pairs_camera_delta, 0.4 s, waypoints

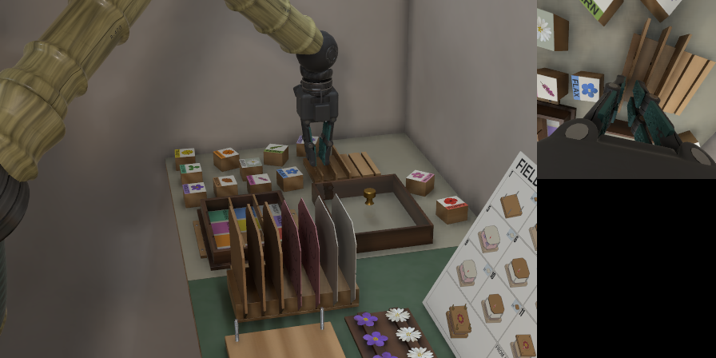R 106 -54 1885, 3 90 43, 98 -10 15, 16. Base. Camera 832, -4 -90 -43

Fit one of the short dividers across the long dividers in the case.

position x=+0 y=+16 z=+8 rotation rx=+0.1 ry=+0.5 rz=+0.2 | base forward=+0 left=+0 turn_left=+0.0
